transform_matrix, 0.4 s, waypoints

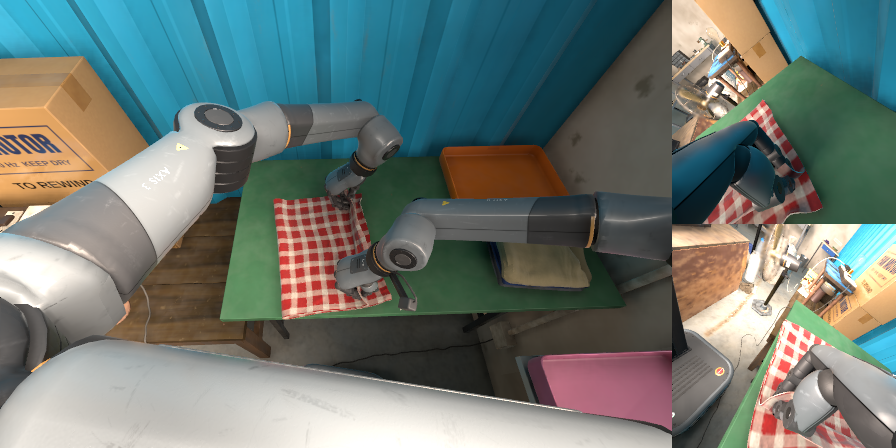R 330 -10 20, 0 -18 -98, -5 98 -18, 0, tips 16 33 122, 23 45 123, 6 44 123, -13 47 121. L 586 52 22, 5 -17 -98, 25 -95 18, 0, tips 16 -34 122, 23 -45 123, 6 -45 123, -13 -47 121. Base. Head 8 58. Camera 119 10 639, 52 7 -85, 14 -99 0
right matrix: -0.999 -0.053 0.002 0.330 -0.052 0.983 -0.177 -0.010 0.007 -0.177 -0.984 0.020; gripper: 0.000; thumb: 0.016 0.033 0.122; index: 0.023 0.045 0.123; middle: 0.006 0.044 0.123; ring: -0.013 0.047 0.121
left matrix: 0.968 0.245 0.046 0.586 0.249 -0.953 -0.172 0.052 0.002 0.178 -0.984 0.022; gripper: 0.000; thumb: 0.016 -0.034 0.122; index: 0.023 -0.045 0.123; middle: 0.006 -0.045 0.123; ring: -0.013 -0.047 0.121
base: 0.000 0.000 0.000
head: 0.140 1.012

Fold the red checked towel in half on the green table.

right matrix: -0.999 -0.054 0.001 0.329 -0.053 0.982 -0.179 -0.009 0.008 -0.178 -0.984 0.020; gripper: 0.053; thumb: 0.017 0.008 0.123; index: 0.026 0.083 0.126; middle: 0.006 0.081 0.125; ring: -0.016 0.085 0.122
left matrix: 0.968 0.245 0.048 0.587 0.250 -0.953 -0.172 0.053 0.003 0.178 -0.984 0.023; gripper: 0.038; thumb: 0.017 -0.015 0.124; index: 0.026 -0.076 0.126; middle: 0.006 -0.074 0.125; ring: -0.015 -0.078 0.121
